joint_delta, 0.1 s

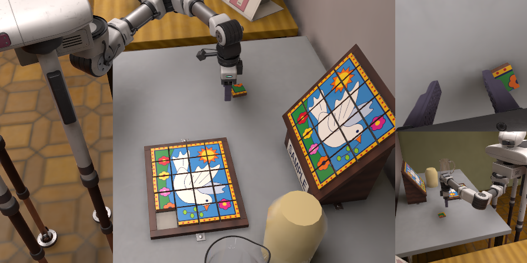R joints -31 97 79 118 80 97 117, 615 -202 67, 3 0 -100, 42 91 1, 59. Torso joints 617. Base. Camera 89 -1083 960, 29 62 -73, 90 -43 -1

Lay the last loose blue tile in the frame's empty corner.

R468494514446509498479500 B500500500
